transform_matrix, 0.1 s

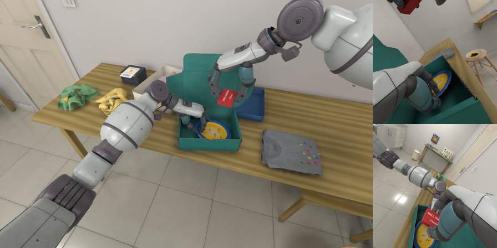R 644 -172 1099, 1 -1 -100, 48 88 0, 40, tips 21 26 153, 30 86 154, 6 86 154. L 744 -108 843, -2 -28 -96, 7 96 -28, 10, tips 22 -37 154, 30 -67 154, 6 -67 154. Base. Head -5 46. Camera 200 -7 1435, 70 -6 -72, -8 -100 0
right matrix: -0.879 0.477 0.009 0.644 0.477 0.879 -0.006 -0.172 -0.011 -0.001 -1.000 1.099; gripper: 0.040; thumb: 0.021 0.026 0.153; index: 0.030 0.086 0.154; middle: 0.006 0.086 0.154
left matrix: -0.998 0.066 -0.015 0.744 0.068 0.958 -0.280 -0.108 -0.004 -0.280 -0.960 0.843; gripper: 0.010; thumb: 0.022 -0.037 0.154; index: 0.030 -0.067 0.154; middle: 0.006 -0.067 0.154
base: 0.000 0.000 0.000
head: -0.082 0.798

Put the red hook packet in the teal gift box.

right matrix: -0.879 0.477 0.009 0.644 0.477 0.879 -0.006 -0.171 -0.011 -0.001 -1.000 1.099; gripper: 0.026; thumb: 0.022 0.035 0.152; index: 0.030 0.080 0.153; middle: 0.006 0.083 0.153
left matrix: -0.998 0.068 -0.006 0.744 0.068 0.983 -0.172 -0.103 -0.006 -0.172 -0.985 0.837; gripper: 0.021; thumb: 0.022 -0.033 0.153; index: 0.030 -0.080 0.154; middle: 0.006 -0.078 0.154
head: -0.079 0.799
